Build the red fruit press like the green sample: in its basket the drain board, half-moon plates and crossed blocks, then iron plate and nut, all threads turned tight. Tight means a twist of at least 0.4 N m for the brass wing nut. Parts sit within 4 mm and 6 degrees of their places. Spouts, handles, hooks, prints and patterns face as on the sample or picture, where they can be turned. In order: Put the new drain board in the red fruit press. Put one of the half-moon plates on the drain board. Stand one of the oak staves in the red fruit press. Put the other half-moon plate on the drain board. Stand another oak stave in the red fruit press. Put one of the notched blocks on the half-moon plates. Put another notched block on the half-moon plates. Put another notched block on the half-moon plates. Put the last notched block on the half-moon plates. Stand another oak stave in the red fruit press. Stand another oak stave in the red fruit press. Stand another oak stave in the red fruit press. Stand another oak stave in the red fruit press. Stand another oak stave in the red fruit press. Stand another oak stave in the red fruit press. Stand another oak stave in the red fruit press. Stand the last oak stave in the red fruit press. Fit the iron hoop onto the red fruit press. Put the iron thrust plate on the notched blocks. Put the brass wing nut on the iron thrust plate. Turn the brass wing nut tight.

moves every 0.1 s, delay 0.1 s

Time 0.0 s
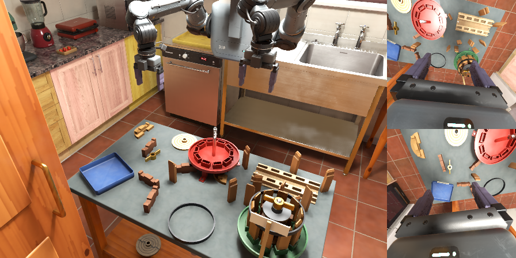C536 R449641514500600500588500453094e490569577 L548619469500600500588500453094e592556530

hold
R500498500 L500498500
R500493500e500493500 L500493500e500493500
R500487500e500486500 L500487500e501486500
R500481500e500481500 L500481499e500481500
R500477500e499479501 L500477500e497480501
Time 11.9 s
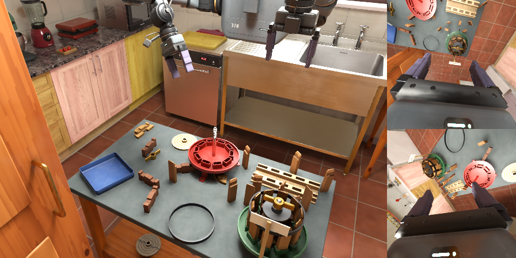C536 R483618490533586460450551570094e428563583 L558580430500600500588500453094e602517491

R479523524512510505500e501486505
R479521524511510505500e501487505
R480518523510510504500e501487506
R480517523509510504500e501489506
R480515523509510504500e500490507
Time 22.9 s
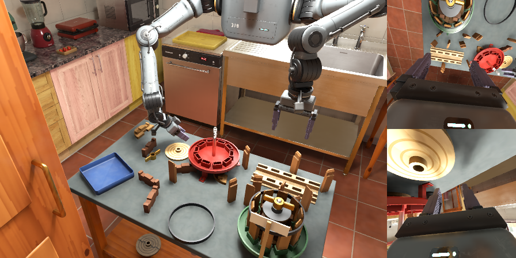C536 R484723539563575520470500595050e442610571 L573642435500600500412500547094e631547473

R495495480500541499500
R494497480500541500500
R493497481500541500500e491503549
R492496480499542500500
R492496482499541500500
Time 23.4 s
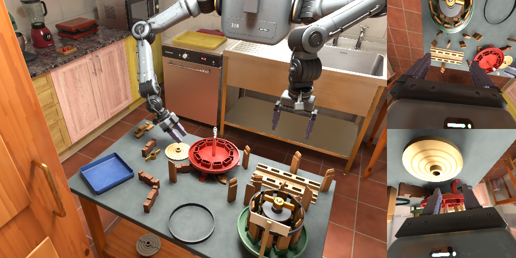C536 R480720529560575471544499590050e433612599 L573642435500600500412500547094e631547473

R492497484499538499500
R493504487499530499500
R496514493500519500500
R500515496500509500500
R500508498
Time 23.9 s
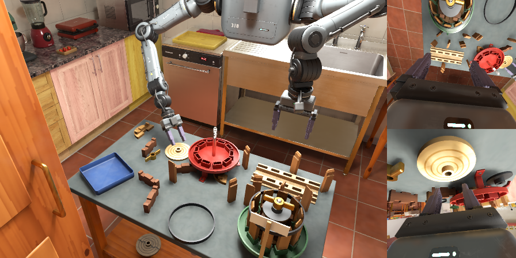C536 R477723522536575444584499554050e434617613 L573642435500600500412500547094e631547473

R499502500
hold
hold
hold
R501504500
R501508500
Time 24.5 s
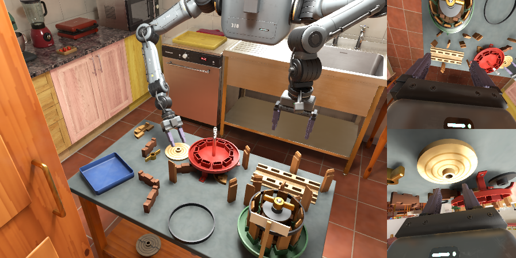C536 R476724522536574443585500553050e435618613 L573642435500600500412500547094e631547473

R501515500
R499520501
R500517501
R500510500
R500505499
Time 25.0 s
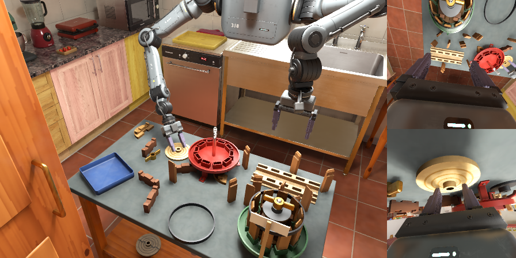C536 R477732522536574443585499553050e438623610 L573642435500600500412500547094e631547473

hold
hold
R499500501500500501460
R499500501500500501460
R500500500500500500460
hold
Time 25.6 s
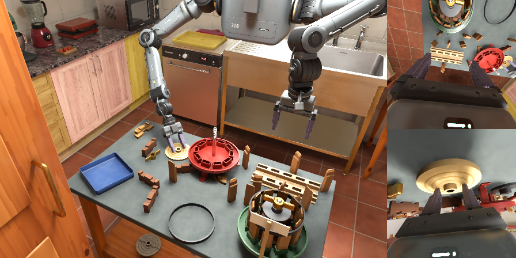C536 R477733522535575443585500553050e439624610 L573642435500600500412500547094e631547473

R500500500500500500460
R500500500500500500471
hold
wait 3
R500494500
R500486500
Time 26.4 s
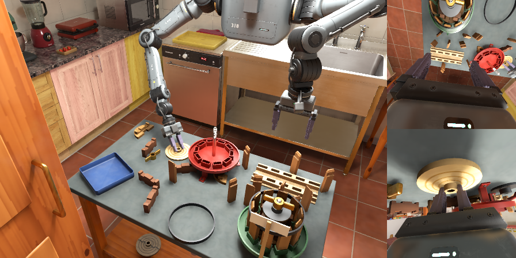C536 R477733522535574443585500553028e439624610 L573642435500600500412500547094e631547473

R499471500e488481507
R500457500
R500450499
R504450498500499500500
R512453494500496500500
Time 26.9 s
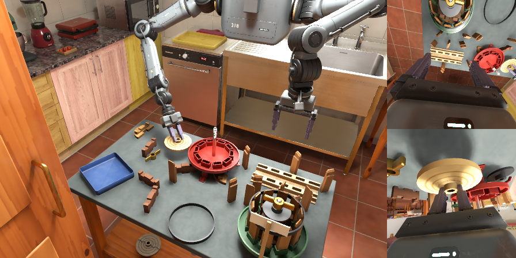C536 R477715522535575443585500553028e433613615 L573642435500600500412500547094e631547473

R521456489500492499500
R530455484500490499500
R535453482500488500500e495489479
R537453481500487500500e496490473
R538455480500487500500e498493468
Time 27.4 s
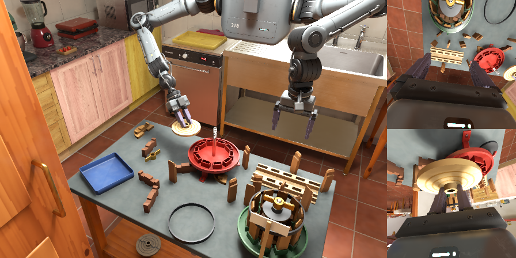C536 R489689516543574449576500565028e429605612 L573642435500600500412500547094e631547473

R543462478500485500500
R546469476500483500500
R546476476500484499500
R541486479500486500500
R527503487500491500500
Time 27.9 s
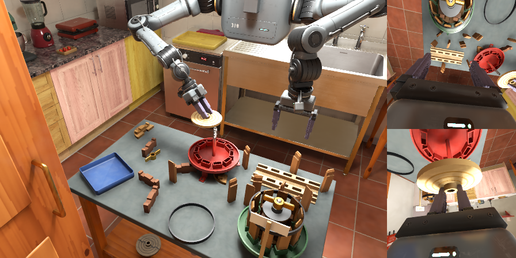C536 R512670503556574463555500583028e431604589 L573642435500600500412500547094e631547473

R513517494500496500500
R504520499
R501514500e502503499
R500507500
hold
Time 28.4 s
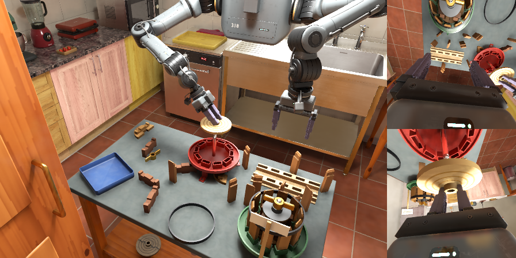C536 R520676500559575468547500588028e436608580 L573642435500600500412500547094e631547473

R500500500
hold
hold
R499500500
R498500500500499500500
R498501500
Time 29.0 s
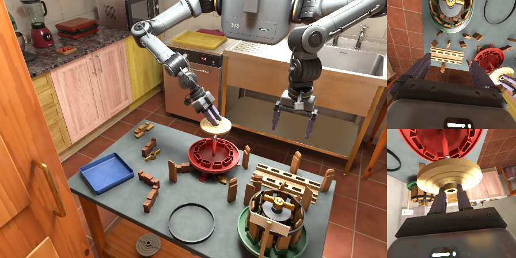C536 R520676500559575468547500588028e436608580 L573642435500600500412500547094e631547473

R499503500
R500504500
R500504500
R500504500
R500505500
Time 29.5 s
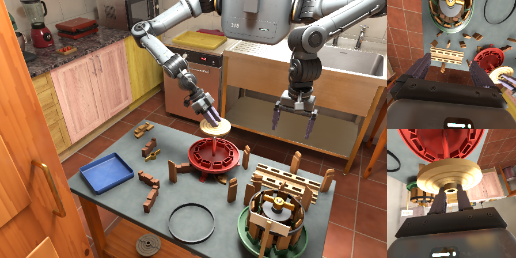C536 R520678500559575469547500588028e436608580 L573642435500600500412500547094e631547473

R500505500
R500505500
R500504500
R500504500
R500504500
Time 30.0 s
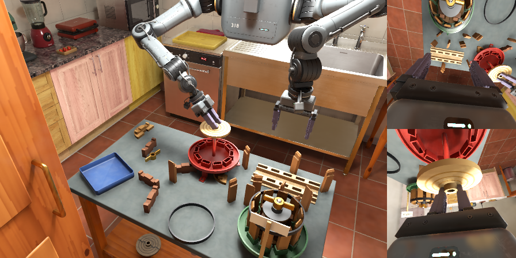C536 R520681500559575469547500588028e437609580 L573642435500600500412500547094e631547473

hold
hold
hold
R499502500
R499507500
R500517500
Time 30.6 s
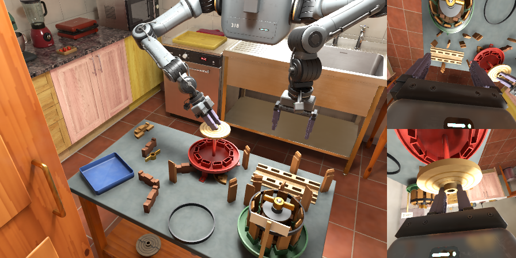C536 R520682500559575469547500588028e437610580 L573642435500600500412500547094e631547473

R501526500
R501532501
R500535500
R499536500
R500535500e510513497
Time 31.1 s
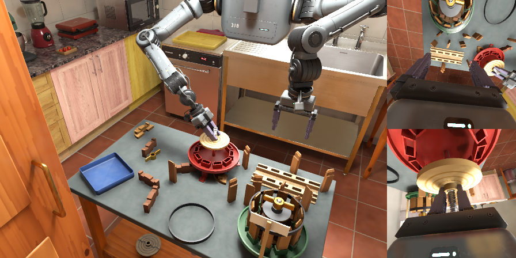C536 R520698500559574469547500588028e441617580 L573642435500600500412500547094e631547473

R500534501e510512496
R500532500e511513496
R500528500e510511498
R500521500
R499513500
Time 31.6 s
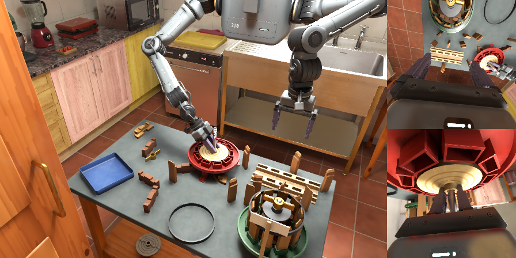C536 R520716500559575469547500588028e447624578 L573642435500600500412500547094e631547473

R500507500
hold
hold
R500501501500500500515
hold
hold
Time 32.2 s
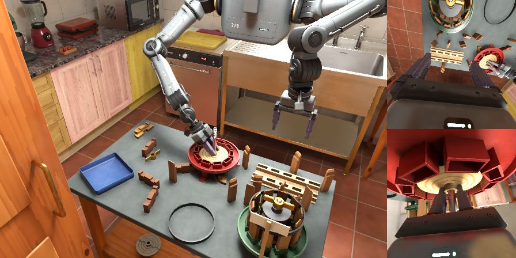C536 R520718500559574469547500588028e448625577 L573642435500600500412500547094e631547473

R500501500
R499499501
R496487503
R490475507500501501500
R475477516501501502500
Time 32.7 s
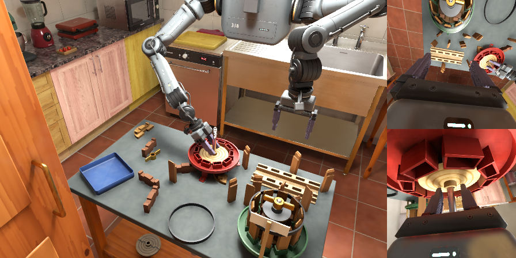C536 R519714501559575468547500588043e447624578 L573642435500600500412500547094e631547473

R461488527502501503506
R452497534502501503500e476480532
R449503537502500504500e479480533
R447505537502501504500e482480533
R448505537503501504500e486483533
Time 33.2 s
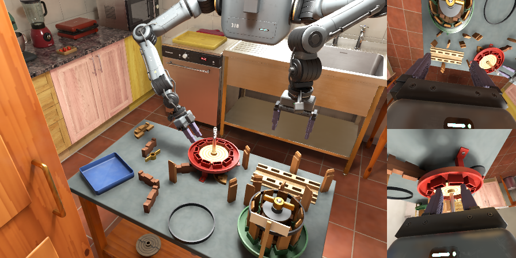C536 R495710517553579470549501587045e435614594 L573642435500600500412500547094e631547473

R447505537503501504500e488482531
R448506537502501504500
R447505536502501504500
R447506538503501504500
R447505537503501504500
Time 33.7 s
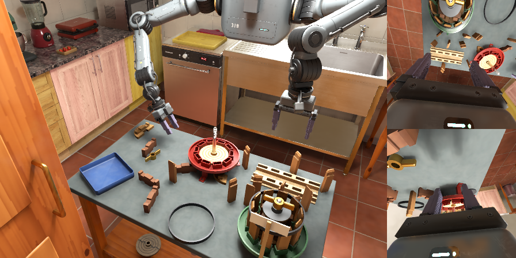C536 R466713538546584473550500586049e428604611 L573642435500600500412500547094e631547473

R447505537503501504500
R448505537502501504500
R448505537502501504500
R450505536503501504500
R454506532503501504500e499493505
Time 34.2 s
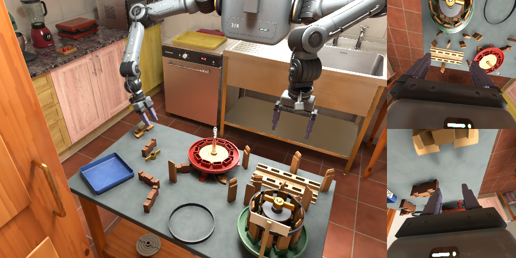C536 R437716559539589476552500585049e427598623 L573642435500600500412500547094e631547473

R468513523
R482518512
R494514505
R498505501500500501500
hold
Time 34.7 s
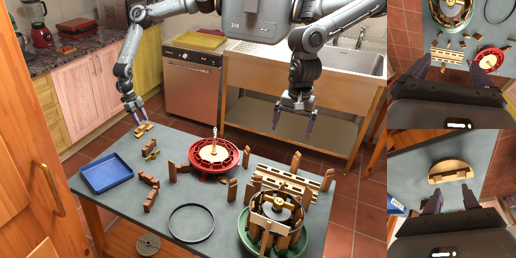C536 R425722567537590477553500585049e427599622 L573642435500600500412500547094e631547473

hold
hold
R500503500
R500507500
R500513500
R500518500501501500500
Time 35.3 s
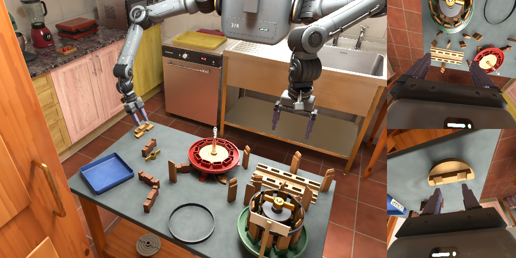C536 R425724567536590477553500585049e428600621 L573642435500600500412500547094e631547473

R500515500
R500510500
hold
hold
R500500500500500500460
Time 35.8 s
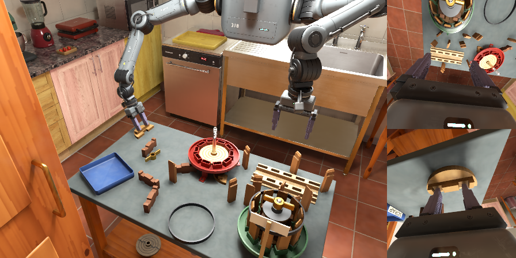C536 R425730567536591478553499585049e429604618 L573642435500600500412500547094e631547473

R500500500500500500460
R500500500500500500460
R500500500500500500460
R500500500500500500490
R500500500500500500490
R500500500500500500490
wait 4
R500491500
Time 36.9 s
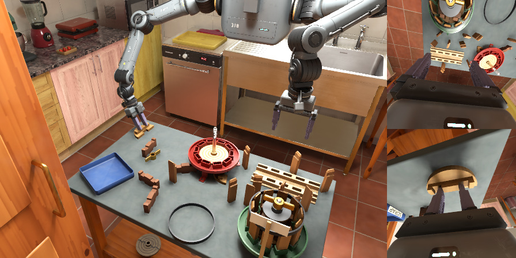C536 R425730567536591478553499585037e429604618 L573642435500600500412500547094e631547473

R501481499
R503468496
R511460491
R525469482500499500500
R539483473
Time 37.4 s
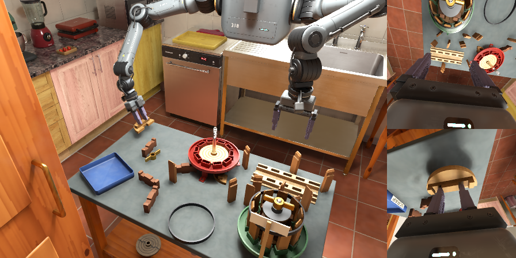C536 R427717566536591478554500584037e427596624 L573642435500600500412500547094e631547473

R547491466e499502490
R547492465500499500500e499505484
R548492464e499507478
R549493465500499499500
R549493465500499499500
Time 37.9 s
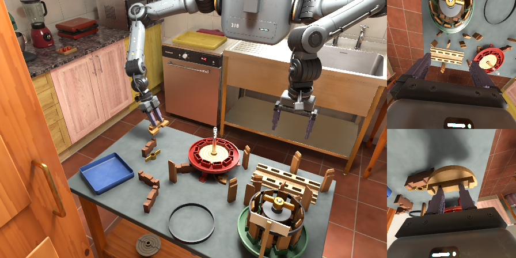C536 R451711548536591479552499585037e427597618 L573642435500600500412500547094e631547473

R549493465500499500500
R549492465500499500500
R549492465
R549492465500499500500
R548492464500498500500e512512458
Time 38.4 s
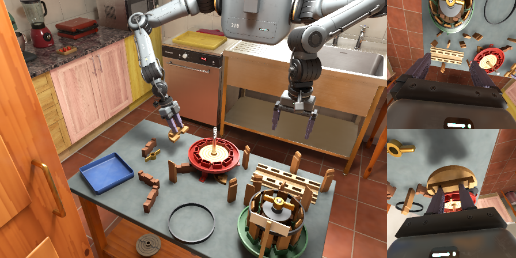C536 R478707529537591479551499586037e429605602 L573642435500600500412500547094e631547473

R548492464e515510456
R547493465e519511457
R546494467500499500500e521511459
R541497470e522510462
R529505479e519509474
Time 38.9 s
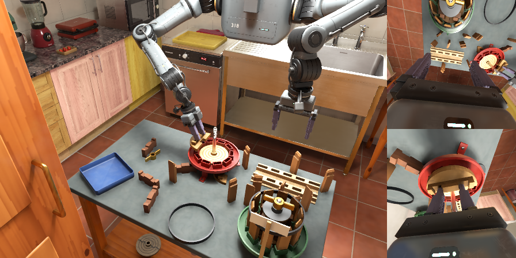C536 R504703509537591481549499587037e438611579 L573642435500600500412500547094e631547473

R516512489
R506511497
hold
hold
hold
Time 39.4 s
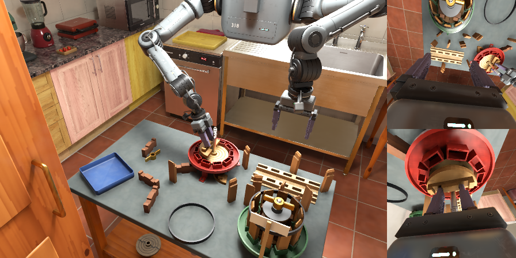C536 R513707503537591481548499588037e445615571 L573642435500600500412500547094e631547473

hold
R499501501
R499503501500499500500
R499505501
R500505501
R500505501
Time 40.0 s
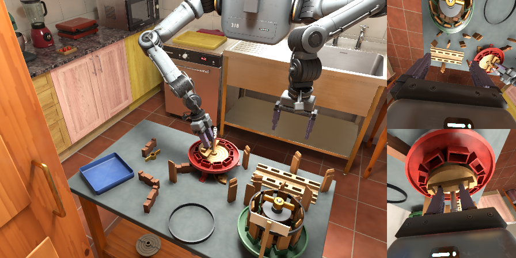C536 R513708503537591481547499588037e445615571 L573642435500600500412500547094e631547473

R500505500
R500505499
R500504499
R500504500
R500505500
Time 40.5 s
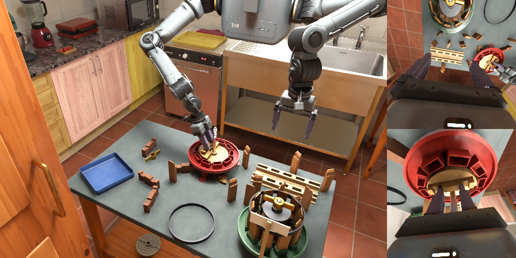C536 R513711503537591481548499588037e446617571 L573642435500600500412500547094e631547473

R500505499
R501505499
R500504500
R500503501
hold
hold
R500500500
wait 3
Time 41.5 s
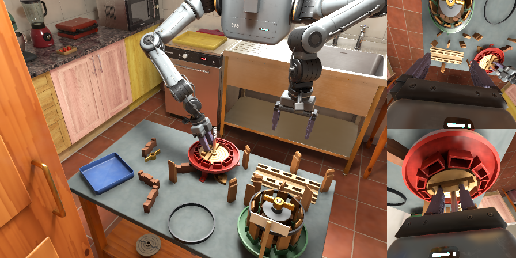C536 R513713503537591481548499588037e446618571 L573642435500600500412500547094e631547473

R500500500500500500511
hold
hold
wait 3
R499496502 L499502500500499500500
R495487505 L496506501500497500500
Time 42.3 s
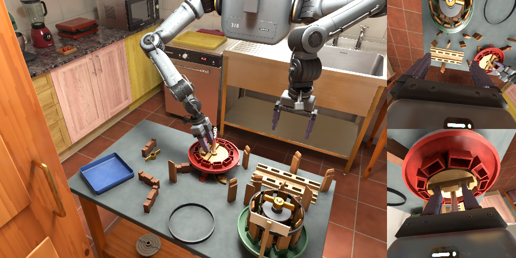C536 R513713503537591481548499588048e446618571 L573642435500600500412500547094e631547473

R487479511501500502500 L490514503500493500500
R474478520502500504500 L480527505500486501500
R465479528503500505500 L472539507500480501460
R459478534503500506500 L467547509500476500460
R457476535503500506500e476473531 L465548508500475500460
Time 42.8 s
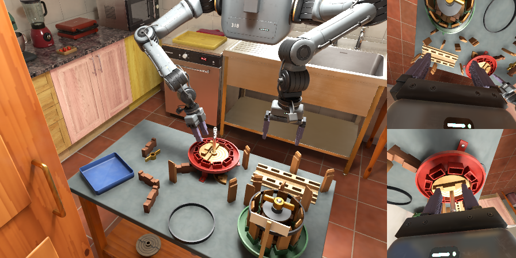C536 R503703512533593483548499588048e438611579 L565653437500600500404500528094e625554470

R457477535504500506500 L466548508500475500460
R457477535504499506500 L466548508499475500470
R457476536504500506500 L466549509499474500500
R456476536504500506500 L466547509500475501500
R457477535503500506500 L469545508500477501500e464534508
